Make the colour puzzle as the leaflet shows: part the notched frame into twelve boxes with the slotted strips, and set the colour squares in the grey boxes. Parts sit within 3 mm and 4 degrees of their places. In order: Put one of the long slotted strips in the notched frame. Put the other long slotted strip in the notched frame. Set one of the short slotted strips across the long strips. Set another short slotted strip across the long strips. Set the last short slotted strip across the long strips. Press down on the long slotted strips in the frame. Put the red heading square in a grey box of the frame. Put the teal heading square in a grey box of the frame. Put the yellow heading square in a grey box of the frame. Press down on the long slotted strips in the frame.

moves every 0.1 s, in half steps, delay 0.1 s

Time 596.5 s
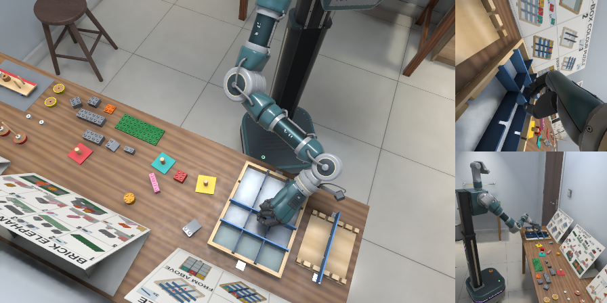C562 R535711313442580515464491407019t515530624i524564626m506564625r490540566l479539560e519671394

R540482494504466499500
R542494493504462499500e485492499
R544496492504462499500e482490498
R542496493501462497500
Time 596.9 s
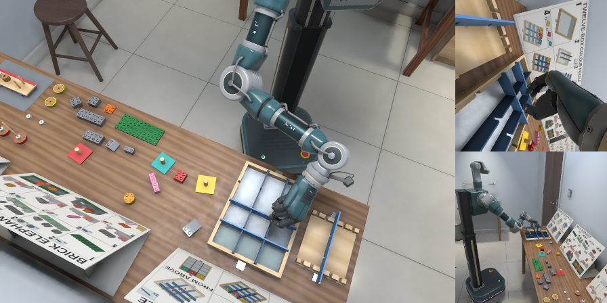C562 R541706311441581505482493402022t515528624i524566626m506565625r490540566l479539560e516670393

R542496493501462497500
R541498495503462497500
R542496493503462497500
R540498494503462497500
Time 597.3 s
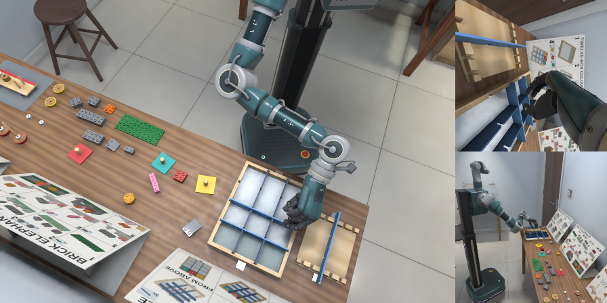C562 R550705309442581491509495401022t515528624i524566626m506565625r490540566l479539560e513668394

R540498494503462497500
R540498494503462497500
R540498494503462497500
R540498492503462497500
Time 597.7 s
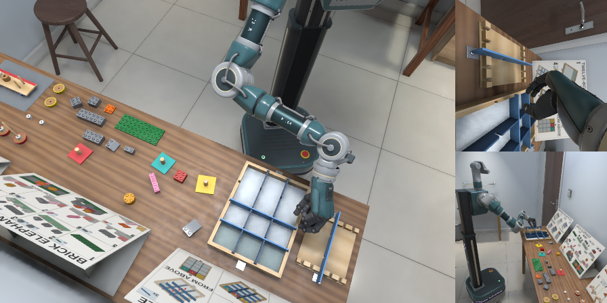C562 R558705307448583478535497406022t515528624i524566626m506565625r490540566l479539560e511667393

R540498492503462497500
R540496492503462497500
R540498494503462497500
R538498492501462497500e489476483
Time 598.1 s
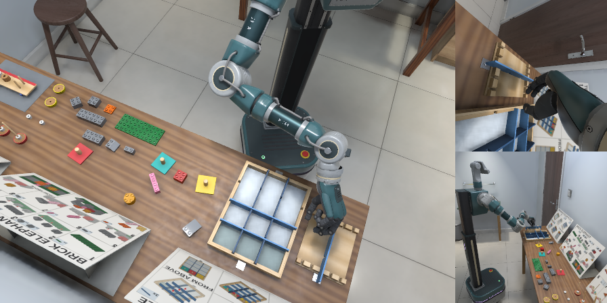C562 R567705304458584466562499421022t515528624i524566626m506565625r490540566l479539560e509664392

R538498492503460497500
R538498492503460497500
R538498492503462497500
R533496492503466497500
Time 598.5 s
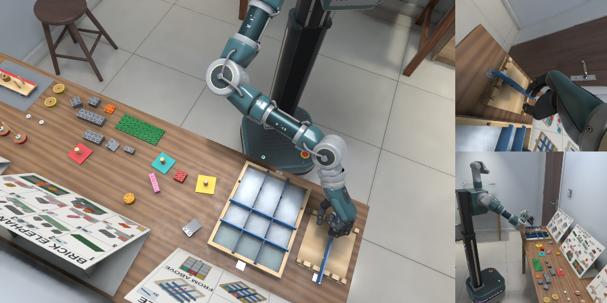C562 R576705302470586458581499441022t515528624i524566626m506565625r490540566l479539560e507659388

R529496491503470497500
R522498496501478497500
R515498499501486497500
R509496501500492500500
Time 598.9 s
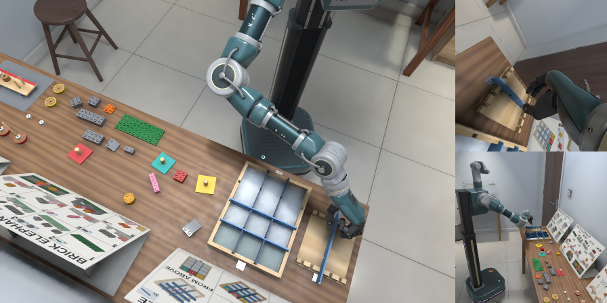C562 R582705299481587454591499460022t515528624i524566626m506565625r490540566l479539560e508655384

R504498500500496500500
hold
hold
hold
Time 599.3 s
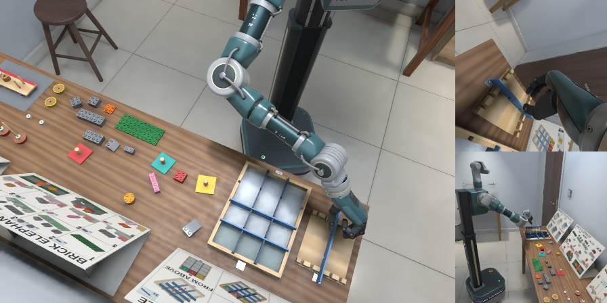C562 R583704299483587453593498463022t515528624i524566626m506565625r490540566l479539560e508654383

R495514487
R490530472t500503500i500497500m500498500
R487544466m500499500
R490544474t501509498i499495499m500497499r500500498l500501498
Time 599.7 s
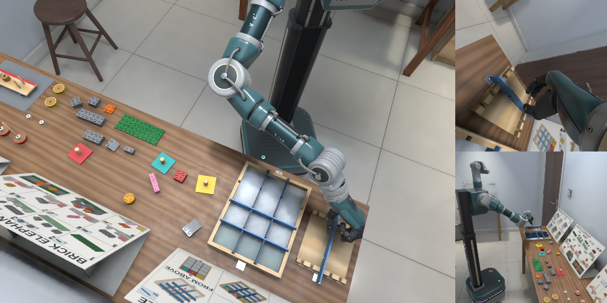C562 R581708296483587454593498463021t515529624i524565626m506565625r490540566l479539560e509654383

R494540483t500501500i500498500m501500500r500500499l500501500
R500532494t500505499i500496499m500497499l500500499
R500522500t499497501i500501500m500499501r500500501l500500501
R501512502
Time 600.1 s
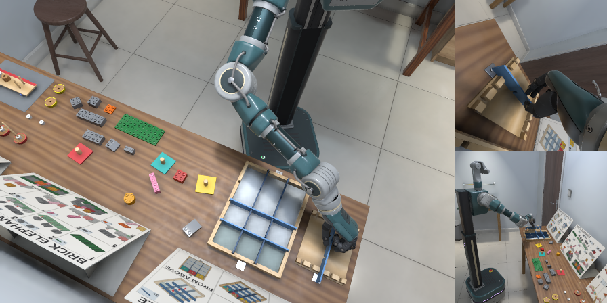C562 R580715292483587454593498463014t515534624i523561625m507563625r490540565l479540559e513656382

Rt500497501
hold
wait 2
Rt500503500i500498500m500497500
Rt500506500i500496500m500495500
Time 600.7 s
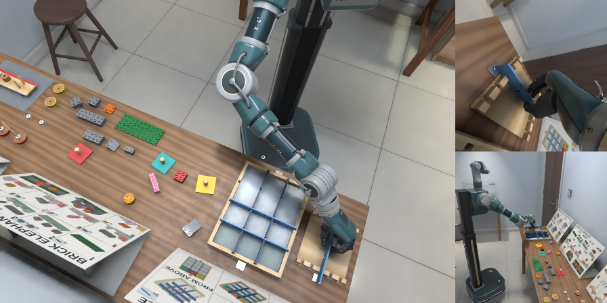C562 R580718292483587454593498463016t515532625i523562625m506562625r490540566l478539560e513656382

Rm500495500
R501500502t500505500i500496500m500494500
Rt500505500i500496500m500494500
Rt500505500i500496500m500494500
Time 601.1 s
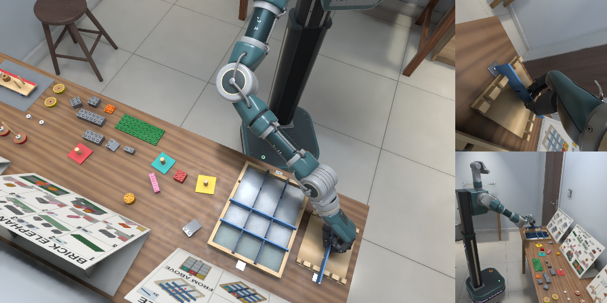C562 R580718292483587454593498463005t515537625i523558625m506557626r490540566l478539560e513656382

R503496503t500500499i500495500m500499499
R503484503t500500499i500495500
R501468502t500508498i500499499m500496498
R501454502t501515496i499497498m499493498r500500498l501500498
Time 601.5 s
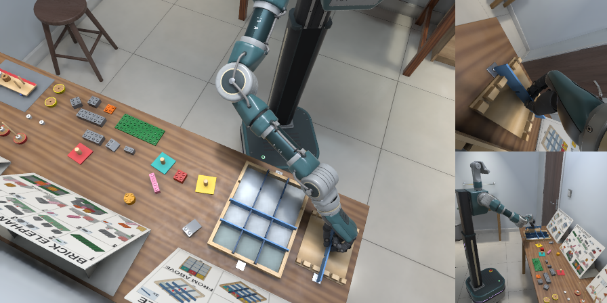C562 R580716292483587453593498463002t515537625i524554626m506554625r490540566l478539560e513656382

R501450502t502521493i498494497m499490496r500500497
R501456502i498492497l501500497
R501466502m499489495r500500497
R503482501i498491496r500500497l501500498
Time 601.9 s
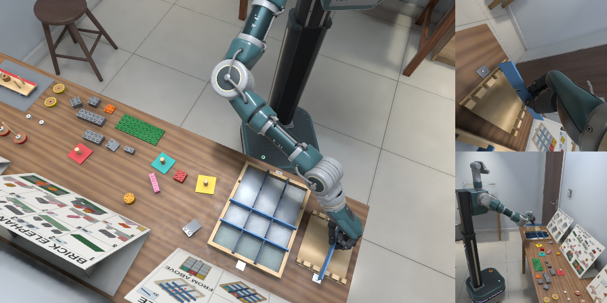C562 R580707292483587453593498463000t515540625i523555626m506553626r490540563l479540557e510653381

Rl500500498
Rr500500497l500500498
hold
R500498504i499492497m500490494r500501497l500501498
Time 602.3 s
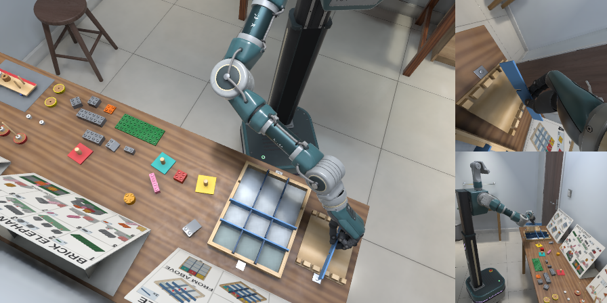C562 R580706292483587454593498463000t515540625i523555625m506553626r490540560l479540555e510653381

R490498512498506501500
R478498521496516501500
R466498530493526503500t501519493r500501498l500501498
R460496536490532502500
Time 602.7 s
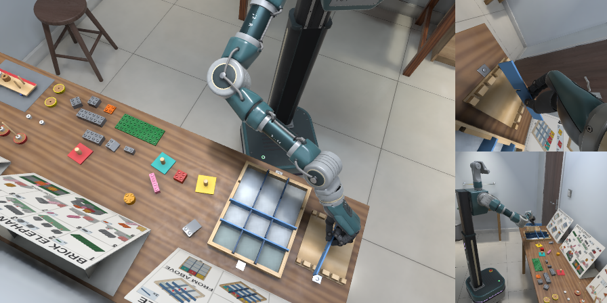C562 R577706293481586454591498459000t516540625i524555625m507553626r490541558l478541553e508654383

R457496539490536502500
R457494539490538502500r499501499
R461494538490540502500
R463494537491540499500
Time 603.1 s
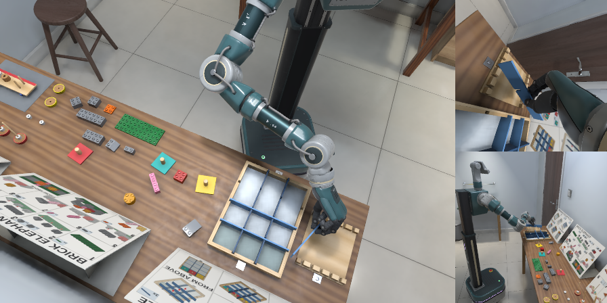C562 R568705301469583454578495438000t516540625i524555625m508553626r490542556l478541551e503660392

R467494538491540499500
R469492537494540500500
R473492538496540500500e507518519
R473492538497540499500
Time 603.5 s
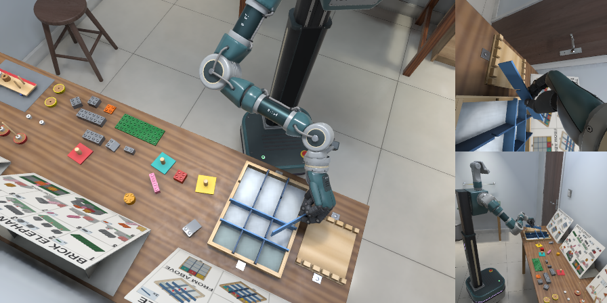C562 R559703309456581461555490417000t516540625i524555625m508553626r490542556l478541551e502666400

R473494538499540498500
R475494535501540497500
R474494533504540499500
R474494533506540498500
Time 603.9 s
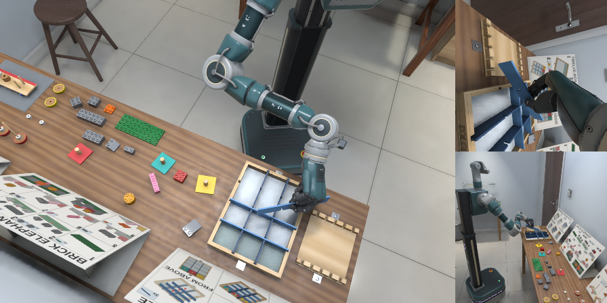C562 R553702317449582474529488405000t516540625i524555625m508553626r490542556l478541551e504670403

R473496531506540498500
R472498528506540498500t500518493m498489494r500501500
R470498524508540499500
R472498521508540499500
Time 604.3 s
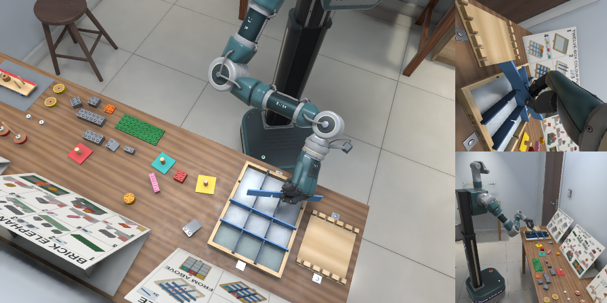C562 R547702324446584492501492400000t516540625i524555625m507553626r490543556l478541551e508673404

R475500518508536499500
R476502515506532500500e514502491
R481510511504524500500
R488516509503516501500
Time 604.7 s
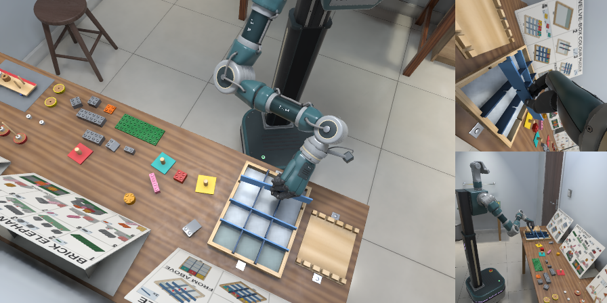C562 R542702327447585508479496402000t516540625i524555625m507553626r490543556l478541551e512675403

R496518506502508499500
R501512504
R503508501
R503508501
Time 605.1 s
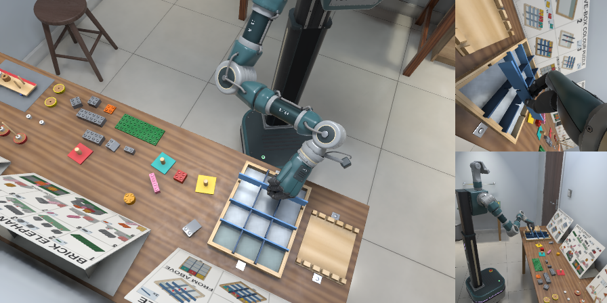C562 R540705328449585513471498404000t516540625i524555625m507553626r490543556l478541551e513675403

Rt501518493i498493497m498488493
R501504504
hold
hold
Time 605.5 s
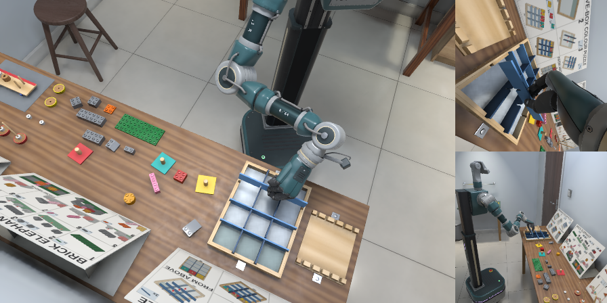C562 R540707328449585513472498404000t516540625i523555625m509552625r490543556l478541551e514676404

hold
R503510501503500501500
R501520502504502500500
R501522502
